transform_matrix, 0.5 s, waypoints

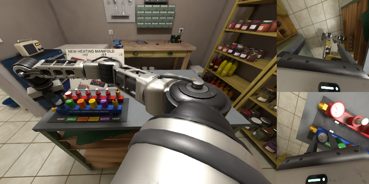R 611 -183 82, 16 -7 -98, -38 -93 0, 35. L 305 264 319, 0 0 -100, 0 -100 0, 110. Base. Head -62 38. Camera 81 -76 427, 37 -69 -62, -88 -47 0
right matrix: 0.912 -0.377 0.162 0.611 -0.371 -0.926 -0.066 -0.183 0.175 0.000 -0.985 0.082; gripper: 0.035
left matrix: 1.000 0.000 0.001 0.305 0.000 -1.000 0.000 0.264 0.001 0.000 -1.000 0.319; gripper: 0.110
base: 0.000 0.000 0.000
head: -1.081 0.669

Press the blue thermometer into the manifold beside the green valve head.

right matrix: 0.912 -0.378 0.159 0.611 -0.373 -0.926 -0.059 -0.183 0.169 -0.005 -0.986 0.091; gripper: 0.048
left matrix: 1.000 0.000 0.001 0.305 0.000 -1.000 0.000 0.264 0.001 0.000 -1.000 0.318
